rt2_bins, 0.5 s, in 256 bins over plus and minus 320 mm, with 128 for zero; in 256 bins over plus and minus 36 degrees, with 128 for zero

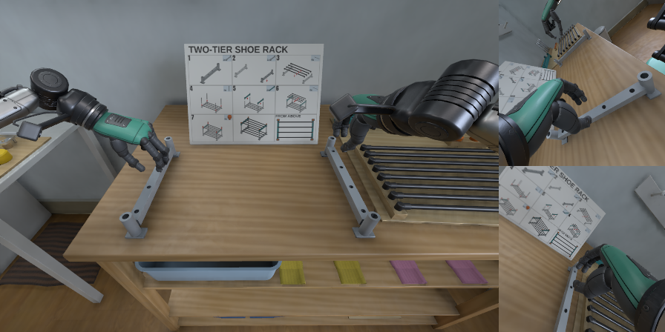R 566 -197 154, 31 0 -95, 95 0 31, 23, tips 15 28 124, 24 66 125, 6 66 125, -10 41 66, -21 39 60. L 571 237 74, 4 -14 -99, -1 99 -14, 32, tips 15 -23 124, 24 -70 125, 6 -71 126, -10 -42 63, -21 -40 56. Base. Head 0 27. Camera 200 0 400, 75 0 -66, 0 -100 0

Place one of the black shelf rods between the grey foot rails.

0 130 152 109 128 108 128 193 128 127 128 128 129 129 128 129 128 128 128 128 128 128 128 128 120 135 118 121 188 198 128 125 128 128 130 128 128 131 127 128 129 129 128 128 129 128 128 128 128 128
